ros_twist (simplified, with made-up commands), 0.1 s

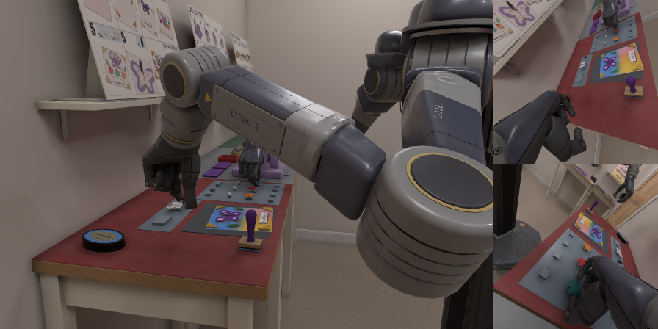R 442 -355 827, 0 0 -100, -1 100 0, 21, tips 17 21 107, 17 72 108, 7 43 74, -10 40 66, -21 39 59. L 467 233 949, 0 0 -100, -65 76 0, 12, tips 18 -28 107, 17 -67 108, 6 -43 74, -10 -40 66, -22 -39 59. Base. Camera 255 761 1144, 19 -96 -22, -98 -20 1

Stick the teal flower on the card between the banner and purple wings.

right_twist: {linear: {x: 0.000, y: 0.000, z: 0.000}, angular: {x: 0.00, y: 0.00, z: 0.00}}
right_gripper: {position: 0.017}
right_thumb: {thumb_x: 0.000, thumb_y: 0.039, thumb_z: -0.010}
right_index: {index_x: 0.002, index_y: -0.043, index_z: -0.001}
right_middle: {middle_x: 0.000, middle_y: 0.000, middle_z: 0.000}
right_ring: {ring_x: 0.000, ring_y: 0.000, ring_z: 0.000}
right_little: {little_x: 0.000, little_y: 0.000, little_z: 0.000}
left_twist: {linear: {x: 0.000, y: 0.000, z: 0.000}, angular: {x: 0.00, y: 0.00, z: 0.00}}
left_gripper: {position: 0.012}
left_thumb: {thumb_x: 0.000, thumb_y: 0.000, thumb_z: 0.000}
left_index: {index_x: 0.000, index_y: 0.000, index_z: 0.000}
left_middle: {middle_x: 0.000, middle_y: 0.000, middle_z: 0.000}
left_ring: {ring_x: 0.000, ring_y: 0.000, ring_z: 0.000}
left_little: {little_x: 0.000, little_y: 0.000, little_z: 0.000}
cmd_vel: {linear: {x: 0.000, y: 0.000}, angular: {z: 0.00}}
